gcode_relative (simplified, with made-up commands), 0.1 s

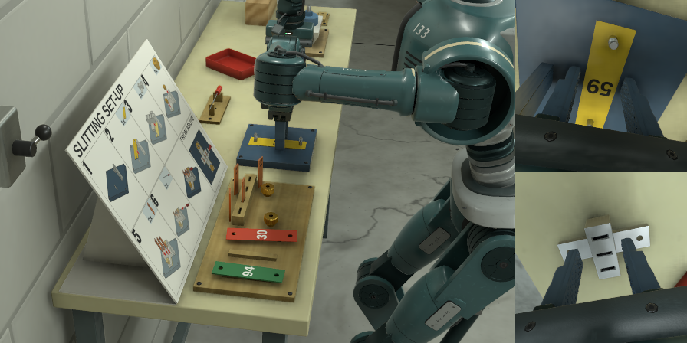R 403 -326 76, 0 0 -100, 100 0 0, 42. L 386 -64 30, 0 0 -100, 0 100 0, 44. Base. Camera 216 1493 891, 12 -85 -52, -99 -15 1

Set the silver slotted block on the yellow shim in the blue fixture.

T1 G91 G1 X0.0 Y-3.4 Z-7.0
T2 G91 G1 X-4.0 Y7.6 Z11.6 A0.0 B0.0 C4.7 S36.6
